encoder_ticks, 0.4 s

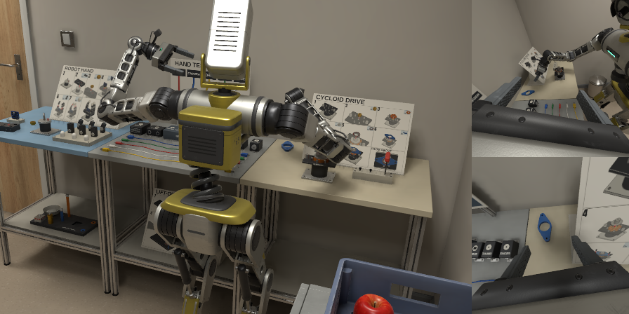R joints 55 25 -46 102 -149 86 38, 579 -104 147, 67 13 -73, 20 -98 1, 82. L joints 33 67 18 104 -41 91 -59, 340 291 404, 19 -94 -28, -90 -6 -43, 110. Torso joints 361. Base. Camera -1311 -551 704, 88 33 -35, 36 -93 3
2673,2336,1521,3209,357,3029,2480,82,2423,2811,2250,3230,1586,3081,1372,110,361,0,0,2048

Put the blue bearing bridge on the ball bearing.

2782,2216,1338,2920,297,2889,2639,82,2420,2809,2252,3231,1586,3081,1371,110,361,0,0,2048
